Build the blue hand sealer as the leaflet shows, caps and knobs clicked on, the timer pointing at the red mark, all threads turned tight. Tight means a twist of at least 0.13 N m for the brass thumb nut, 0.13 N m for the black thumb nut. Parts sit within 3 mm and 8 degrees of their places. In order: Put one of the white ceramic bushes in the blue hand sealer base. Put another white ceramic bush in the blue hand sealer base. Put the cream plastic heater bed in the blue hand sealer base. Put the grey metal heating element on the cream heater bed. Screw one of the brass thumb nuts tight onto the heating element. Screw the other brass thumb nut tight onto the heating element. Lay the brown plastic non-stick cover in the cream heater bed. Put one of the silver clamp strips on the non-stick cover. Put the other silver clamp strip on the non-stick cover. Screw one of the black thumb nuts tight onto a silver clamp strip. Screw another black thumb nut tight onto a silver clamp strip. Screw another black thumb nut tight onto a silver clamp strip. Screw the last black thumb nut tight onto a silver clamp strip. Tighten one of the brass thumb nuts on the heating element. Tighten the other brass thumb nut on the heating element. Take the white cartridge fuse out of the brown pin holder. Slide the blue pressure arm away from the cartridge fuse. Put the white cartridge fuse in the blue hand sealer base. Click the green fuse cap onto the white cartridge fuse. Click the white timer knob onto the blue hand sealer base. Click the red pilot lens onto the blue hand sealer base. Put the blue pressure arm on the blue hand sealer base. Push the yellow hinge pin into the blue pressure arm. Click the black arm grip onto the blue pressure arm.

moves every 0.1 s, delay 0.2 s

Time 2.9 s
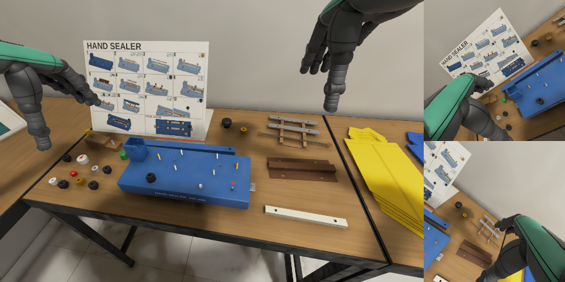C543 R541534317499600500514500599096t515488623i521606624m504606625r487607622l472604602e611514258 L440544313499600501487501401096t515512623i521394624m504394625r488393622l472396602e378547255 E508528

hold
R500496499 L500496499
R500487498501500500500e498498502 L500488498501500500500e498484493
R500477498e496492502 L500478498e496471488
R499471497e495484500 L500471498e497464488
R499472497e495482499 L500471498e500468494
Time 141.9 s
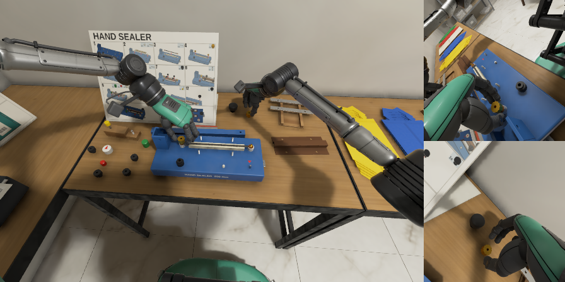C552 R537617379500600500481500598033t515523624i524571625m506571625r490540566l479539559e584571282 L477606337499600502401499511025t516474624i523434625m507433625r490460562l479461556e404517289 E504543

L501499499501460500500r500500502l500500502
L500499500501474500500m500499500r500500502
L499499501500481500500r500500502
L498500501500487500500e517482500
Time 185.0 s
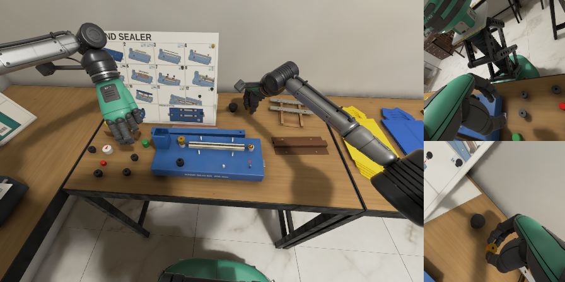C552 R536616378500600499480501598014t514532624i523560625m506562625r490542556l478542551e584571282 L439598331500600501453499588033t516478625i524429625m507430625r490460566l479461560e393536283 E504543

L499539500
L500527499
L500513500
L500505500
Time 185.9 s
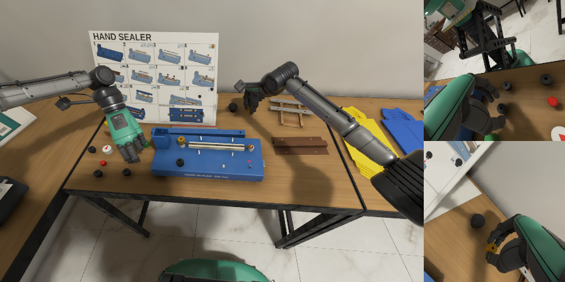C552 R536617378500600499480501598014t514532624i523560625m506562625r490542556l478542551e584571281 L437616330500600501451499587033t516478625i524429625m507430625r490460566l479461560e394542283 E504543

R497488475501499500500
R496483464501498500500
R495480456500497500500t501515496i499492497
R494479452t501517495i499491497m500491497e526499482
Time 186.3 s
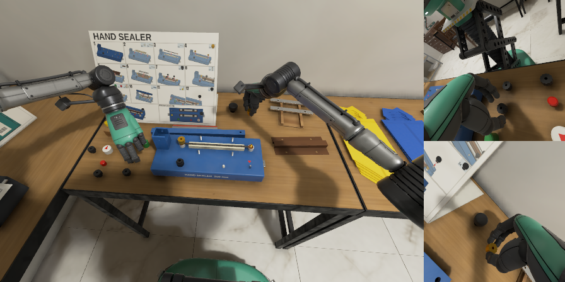C552 R535613371501600500480500598014t514532624i523560625m506562625r490542556l478542551e590572277 L437616330500600501451499587033t516478625i524429625m507430625r490460566l479461560e395542283 E504543

R494478451500498500500t502519494i498490497m500490496
R494478451500497500500t502520493
R494478450
R494480452499498500500t503520493
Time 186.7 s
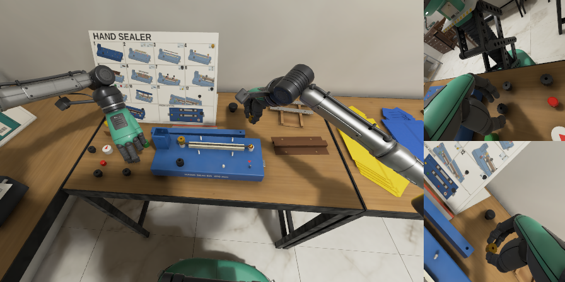C552 R533604352500600502477498597013t514532624i524560625m506561625r490542556l478542551e601572269 L437616330500600501451499587033t516478625i524429625m507430625r490460566l479461560e394542283 E504543

R494493461499498500500
R496506472499498500500
R498513485
R499512495t502514496i499493497m500493497r500501499
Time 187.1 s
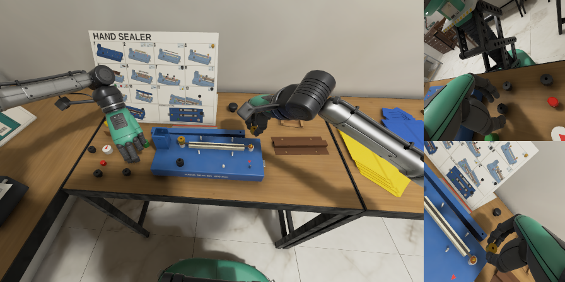C552 R530599334500600502474498597013t514532624i523560625m506561625r490542556l478542551e606572263 L437616331500600501451499587033t516478625i524429625m507430625r490460566l479461560e394542283 E504543

R500508500
hold
hold
hold
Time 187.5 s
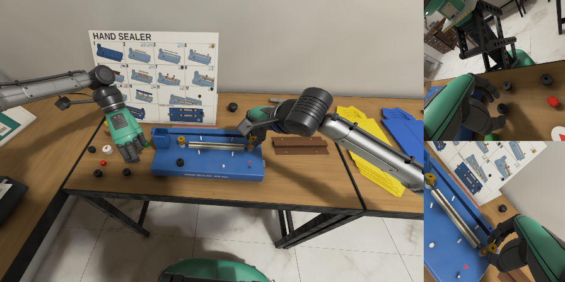C552 R530603332500600501473499596014t514532624i524560625m506562625r490543556l478542551e606573261 L437616330500600501451499587033t516478625i524429625m507430625r490460566l479461560e394542283 E504543

R500500499500500499500
R499501499500500498500
R499502499500500498500
R499502500
R500503500
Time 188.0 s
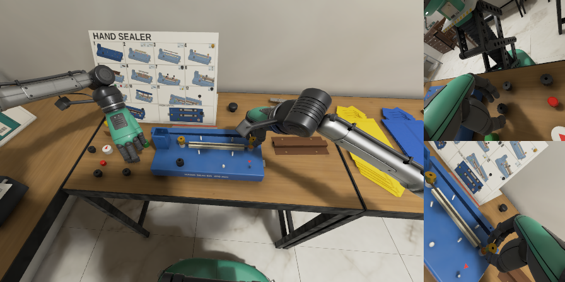C552 R530603332502600501473499596014t514532624i524560625m506561625r490543555l478542551e606574262 L437616330500600501451499587033t516478625i524429625m507430625r490460566l479461560e394542283 E504543

R500504500
R500504500
R500503499
R500502499
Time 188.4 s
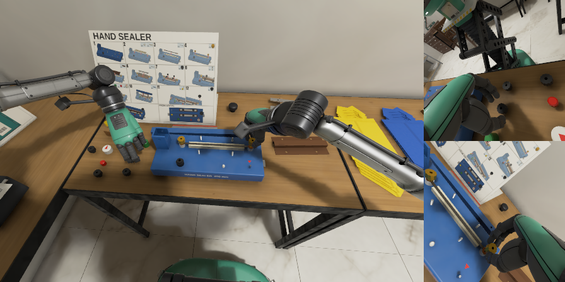C552 R530605332503600501473500596014t514532624i524560625m506561625r490543555l478542551e605574262 L437616330500600501451499587033t516478625i524429625m507430625r490460566l479461560e394542283 E504543

hold
hold
R501500501500523500500
R501500501500546501500t502512496i499494498e470516517
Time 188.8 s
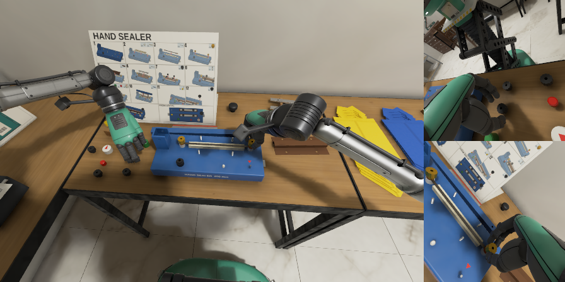C552 R530606332502600501473500596014t514532624i524560625m506562625r490543555l478542551e605574261 L437616330500600501451499587033t516478625i524429625m507430625r490460566l479461560e394542283 E504543

R501500501501558501500t501512497m500494498
R500500502501556500500t501509498i499495499m500495498
R499499501501544500500t500503499i500499499m500499499e464504523
R497499500500530500500t500501500i500501500m500501500e492468534
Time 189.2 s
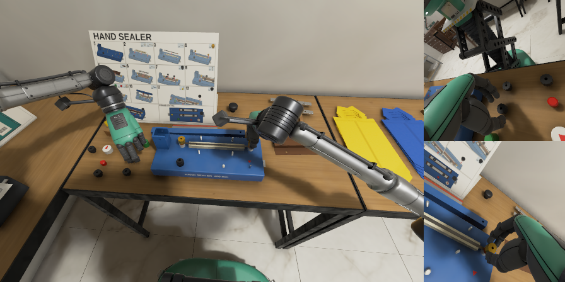C552 R530606332502600501534499594014t514531625i524560625m506561625r490543555l478542551e590582269 L437616330500600501451499587033t516478625i524429625m507430625r490460566l479461560e395542283 E504543

R499500500500523500500t501499500i500502500m500501500e507440542
R501500500499523500500t501498500i500502500m500500499e504437538
R502500499499523500500i500502500e496448528
R501499500499516500500e494468517
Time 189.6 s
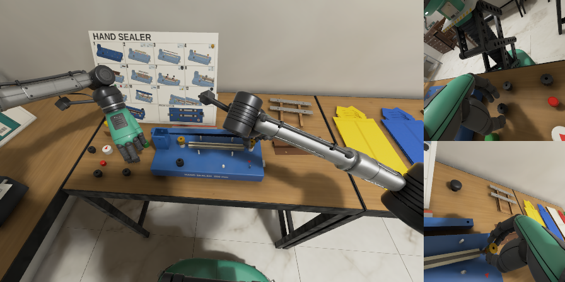C552 R529606332502600502571497570017t514530625i524561625m506564625r490543555l478542551e588564283 L437616330500600501451499587033t516478625i524429625m507430625r490460566l479461560e394542283 E504543

hold
hold
hold
hold
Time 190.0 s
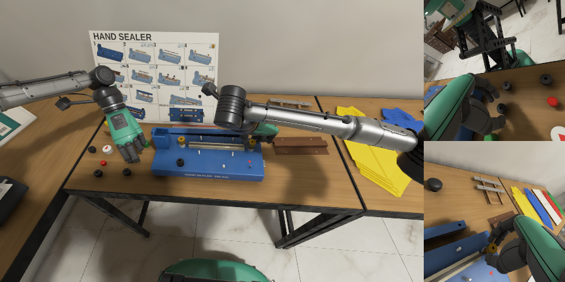C552 R530606332502600501583498556019t514529624i524563625m506564625r490543555l478542551e587556287 L437616330500600501451499587033t516478625i524429625m507430625r490460566l479461560e395542283 E504543

hold
R507500504500500501500e507492499
R512500508500500502500e511485499
R502499512e501483505
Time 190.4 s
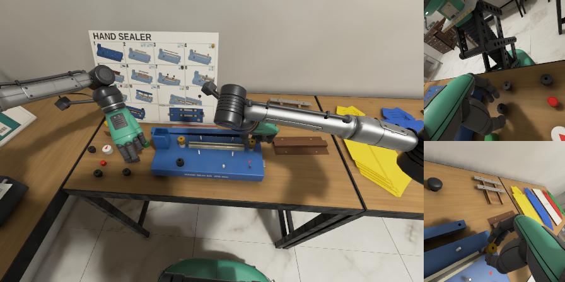C552 R531606333502600500583498556020t514528625i524563625m506564625r490543555l478542551e588555287 L437616330500600501451499587033t516478625i524429625m507430625r490460566l479461560e395542283 E504543

R489500513t501507499e487485510
R482500506t502510498e483487511
R483500494r500499501l500500501e487487508
R491500482t500501500m500500501r500498504l501498503e497487504
